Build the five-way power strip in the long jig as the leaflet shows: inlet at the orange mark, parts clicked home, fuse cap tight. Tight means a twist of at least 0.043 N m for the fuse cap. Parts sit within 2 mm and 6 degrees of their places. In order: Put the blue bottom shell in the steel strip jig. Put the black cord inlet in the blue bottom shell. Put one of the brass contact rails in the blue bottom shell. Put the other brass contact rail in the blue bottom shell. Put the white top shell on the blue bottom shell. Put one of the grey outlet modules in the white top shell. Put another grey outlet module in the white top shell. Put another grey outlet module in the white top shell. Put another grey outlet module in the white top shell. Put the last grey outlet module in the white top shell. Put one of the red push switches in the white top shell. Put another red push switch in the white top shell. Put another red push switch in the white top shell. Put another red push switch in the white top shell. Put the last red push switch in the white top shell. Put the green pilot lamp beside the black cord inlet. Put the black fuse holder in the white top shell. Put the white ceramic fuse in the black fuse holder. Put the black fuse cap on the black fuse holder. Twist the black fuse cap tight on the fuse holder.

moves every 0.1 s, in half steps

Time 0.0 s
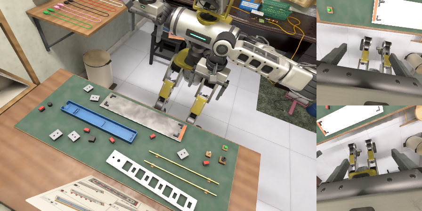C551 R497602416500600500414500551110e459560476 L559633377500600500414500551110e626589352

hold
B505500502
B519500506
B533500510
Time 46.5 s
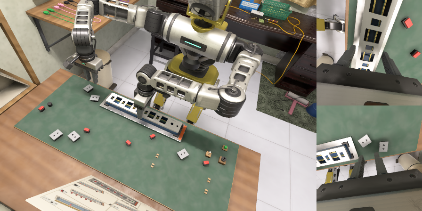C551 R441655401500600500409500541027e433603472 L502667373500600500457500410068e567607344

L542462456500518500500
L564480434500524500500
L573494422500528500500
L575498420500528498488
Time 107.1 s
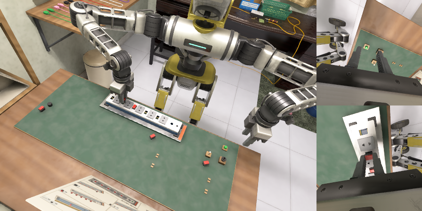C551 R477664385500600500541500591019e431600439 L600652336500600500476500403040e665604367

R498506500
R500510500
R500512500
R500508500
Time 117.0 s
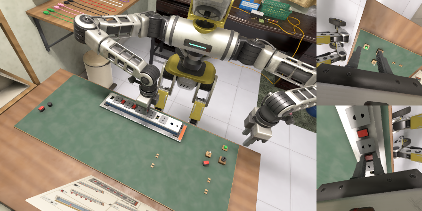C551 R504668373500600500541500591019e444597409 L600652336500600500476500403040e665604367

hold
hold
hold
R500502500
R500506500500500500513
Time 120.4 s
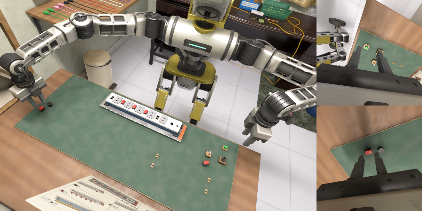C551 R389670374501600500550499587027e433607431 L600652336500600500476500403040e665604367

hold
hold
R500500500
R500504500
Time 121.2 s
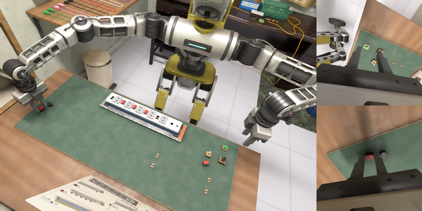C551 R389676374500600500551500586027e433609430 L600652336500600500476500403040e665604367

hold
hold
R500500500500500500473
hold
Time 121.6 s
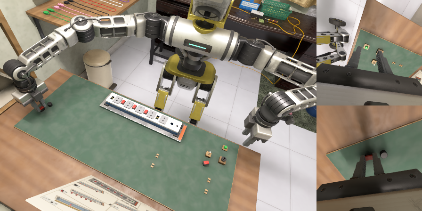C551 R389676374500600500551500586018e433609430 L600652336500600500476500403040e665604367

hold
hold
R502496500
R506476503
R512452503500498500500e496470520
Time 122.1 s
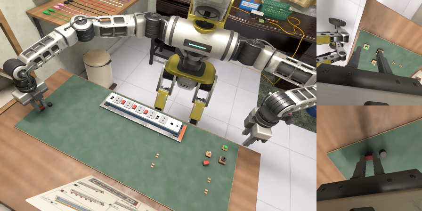C551 R389675374500600500551500586019e433608431 L600652336500600500476500403040e665604367

R537440507
R565444514500496500500
R583458520
R592474522500496498500
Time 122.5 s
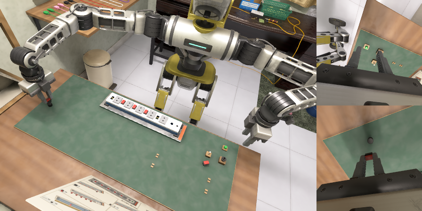C551 R402663377499600500549500587019e431603443 L600652336500600500476500403040e665604367

R596486523500496498500
R599494521500496498500
R599498521
R598500523502496498500
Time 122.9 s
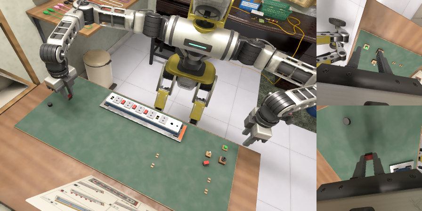C551 R423661382499600500546501589019e430604454 L600652336500600500476500403040e665604367

R598500523
R599502521500496500500
R599502521500496500500
R599502521500496498500
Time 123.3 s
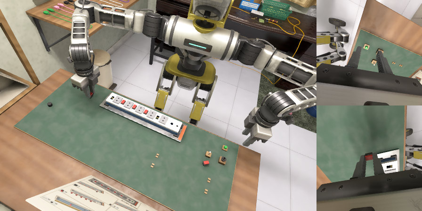C551 R444661386499600500543501590019e430605457 L600652336500600500476500403040e665604367

R595502521
R585504520500496498500e501490488
R561514514
R535524507
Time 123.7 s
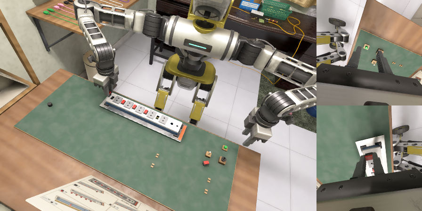C551 R462662390499600499541501591019e430604455 L600652336500600500476500403040e665604367

R516520503
hold
hold
hold
R500504498
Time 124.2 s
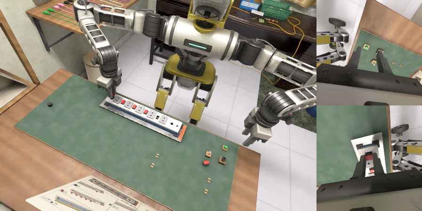C551 R464665391500600500541500591019e430604454 L600652336500600500476500403040e665604367

R500508498
R500510500
R498510500
R500508500
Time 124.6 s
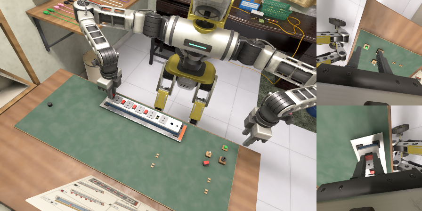C551 R464666391500600500541500591019e430604454 L600652336500600500476500403040e665604367

R500506500
hold
hold
R500506500
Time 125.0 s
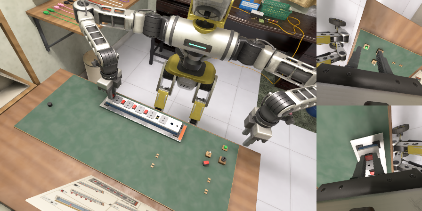C551 R464667391500600500541500591019e430605454 L600652336500600500476500403040e665604367

R500512500
R500516500
R500514500
R500518500
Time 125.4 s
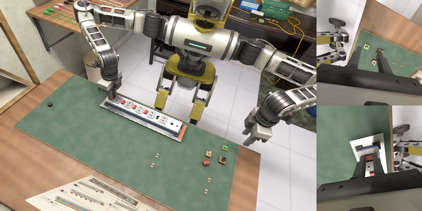C551 R464669391500600499541501591019e430605454 L600652336500600500476500403040e665604367

R500522500
hold
R500520500
R500514500
R500506500
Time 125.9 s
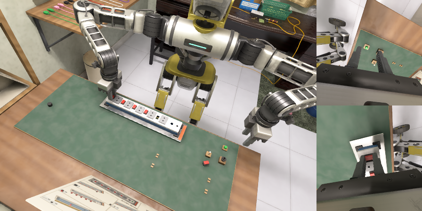C551 R464669391500600500541500591019e430605454 L600652336500600500476500403040e665604367

R500504500
R500502500
R500500500
R500498500
R500496500
R500494500
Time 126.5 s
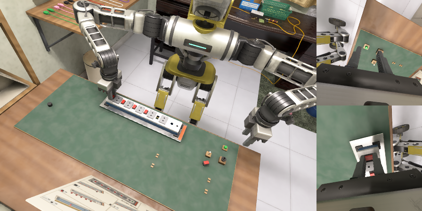C551 R464668391500600500541500591019e430605454 L600652336500600500476500403040e665604367

hold
hold
hold
R500502500500500500500 L485488493500516500500
R500506500500500500513 L465480483500532500500
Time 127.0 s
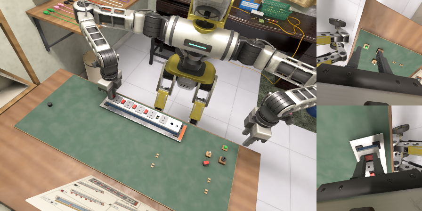C551 R464668391500600500541500591019e430605454 L599651335500600500471500404040e664604366

L440488472500546500500
L423502465500554500500
L415514460500558500500
L417524460500560500500
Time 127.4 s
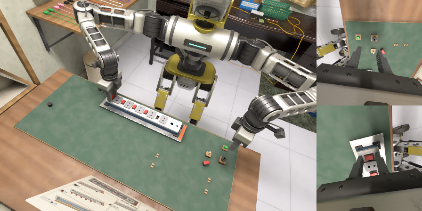C551 R464669391500600500541500591032e430605454 L584651328500600500437500422040e650603355

L423540465500562500500
R500496500 L432556470500560500500e437516468
R498478500 L452566476498556500500e456520480
R492454501 L469566483498548502500
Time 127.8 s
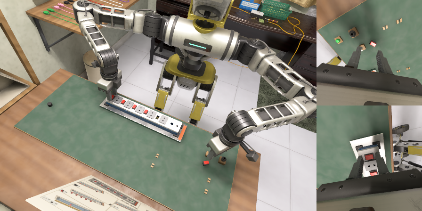C551 R464668391500600500541500591032e430605454 L570660322501600501412501453040e636606347

R473438508 L485558493500538502500
R451434514 L494542497500528500500
R432446520 L500522500498514500500
R420462523
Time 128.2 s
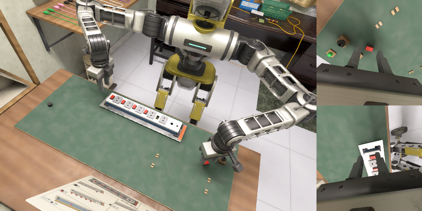C551 R454653393500600500541500591032e431605462 L567671321500600500402500478040e634610346

R411476524
R409486524
R407492526
R409498526
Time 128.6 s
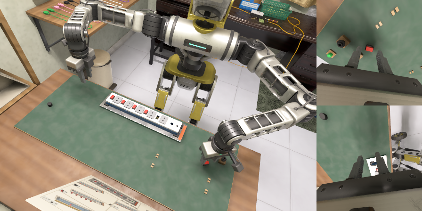C551 R437650398500600500541500591032e432608470 L567671320500600500402500478040e634610346

R413500524
R422504521
R442512515
R463520509
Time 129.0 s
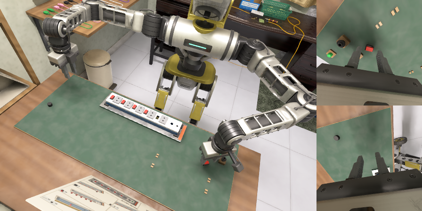C551 R418651404500600500541500591032e433610473 L567671320500600500402500478040e634610346

R484514505
R496504502
R500500500
hold
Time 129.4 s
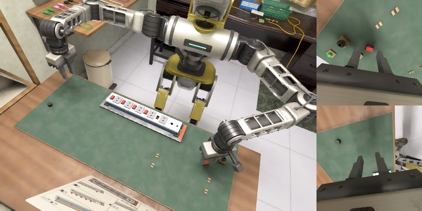C551 R416652404500600500541500591032e433610473 L567671320500600500402500478040e634610346

L498504500
L498518500502504500500
L498530502502506500500
L500524502500504500500
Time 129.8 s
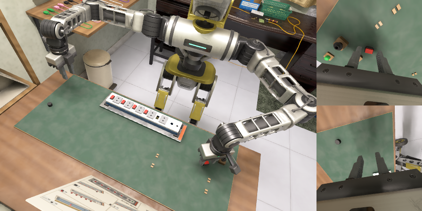C551 R416652404500600500541500591032e433610473 L567676321500600501402500480040e634612346

hold
L500502500
L500500500500500500460
L500500500
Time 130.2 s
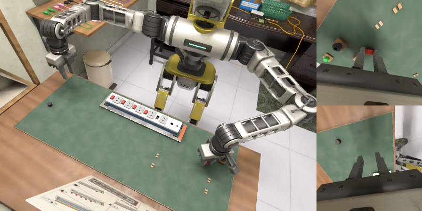C551 R416652404500600500541500591032e433610473 L567676321500600500402500481019e634612346

hold
hold
L500496500
L496474504500492500500
L489450509500484500500
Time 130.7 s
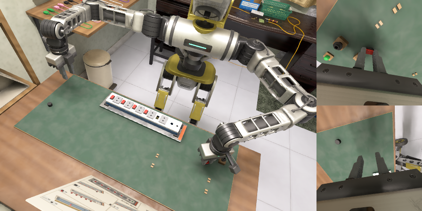C551 R416652404500600500541500591032e433610473 L566674321500600500402500478019e634611346

L469440527500474500500
L449444548500466500500
L436460560500464500500
L430476566500464500500
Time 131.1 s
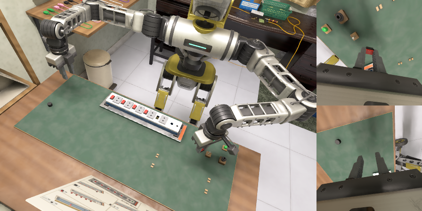C551 R416652404500600500541500591032e433610473 L557662330500600500410500456019e627607345

L425490570502464500500e439488488
Re500502500 L423494569502462500500e431488490
L425498570500462500500
L425500570500464500500
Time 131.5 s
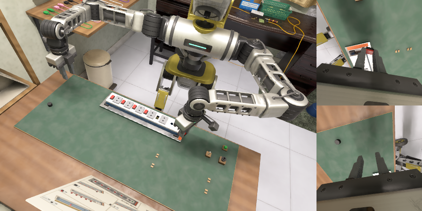C551 R416653404500600500541500591032e433610473 L540661345501600500426500433019e612605343

L425500570500464502500
L426502568500462502500
L428502566500464500500
L434504560500468500500
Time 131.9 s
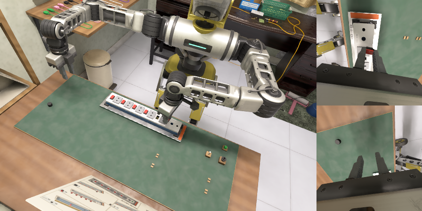C551 R416652404500600500541500591032e433610473 L526661358500600500444500417019e594604344

L454514544500474502500
L474524526500482502500
L489518509
L496506502500498500500
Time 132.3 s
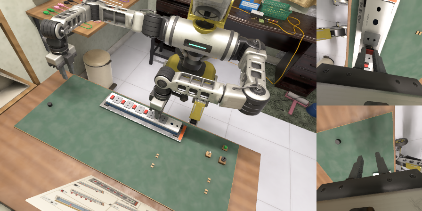C551 R416652404500600500541500591032e433610473 L517664367500600500459500409019e586606347

hold
hold
L500502500
L500506502
L500510502
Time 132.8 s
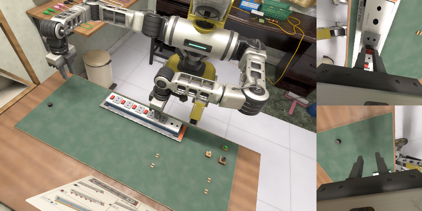C551 R416652404500600500541500591032e433610473 L517665367500600500459500409019e586606347

L500512502
hold
hold
hold
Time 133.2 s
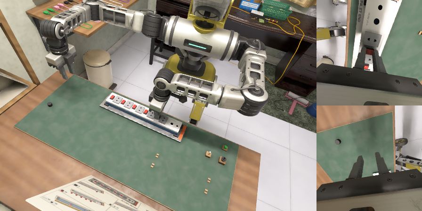C551 R416652404500600500541500591032e433610473 L517667367500600500459500409019e586607347

L500506500
L500512500
L500516500
L500514498
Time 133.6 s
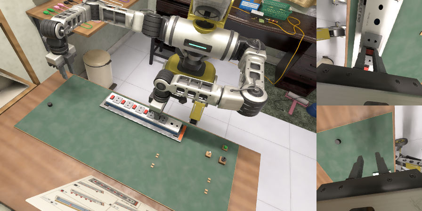C551 R416652404500600500541500591032e433610473 L517668367500600500459500409019e586608347

L500518498
L500522498
hold
L500520500
L500514500
L500506500
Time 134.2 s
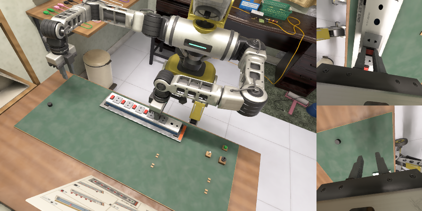C551 R416652404500600500541500591032e433610473 L517668367500600500459500409019e586608347

L500504500
L500502500
L500500500
L500498500
L500496500
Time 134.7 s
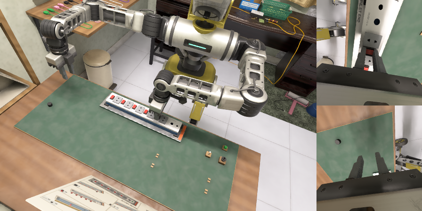C551 R416652404500600500541500591032e433610473 L517668367500600500459500409019e586608347

L500494500
hold
hold
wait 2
L500496500
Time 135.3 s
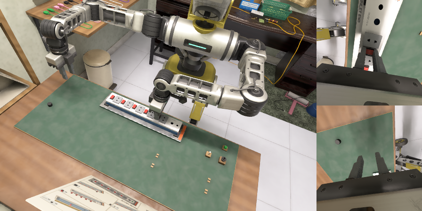C551 R416652404500600500541500591032e433610473 L517668367500600500459500409019e586608347

hold
L500496500
hold
hold
hold
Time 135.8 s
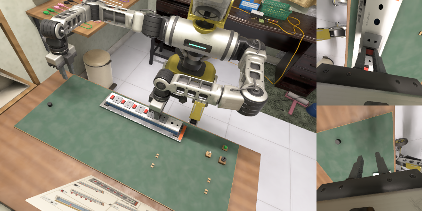C551 R416652404500600500541500591032e433610473 L517667367501600500459500409019e585607347

L500504500
L500508500502500502513
L500506500
hold
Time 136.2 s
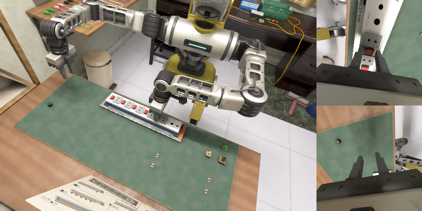C551 R416652404500600500541500591032e433610473 L517668367500600500459500409032e586608346

L500502500
L502498498
L511482495
L525468490
L554476481
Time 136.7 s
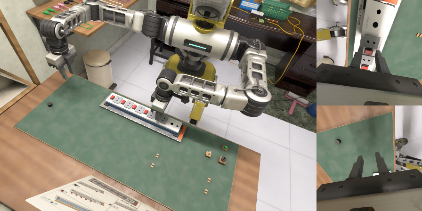C551 R416652404500600500541500591032e433610473 L519665366499600500459500409032e589606346

L581490471
L594498464
L594500464
L594500464
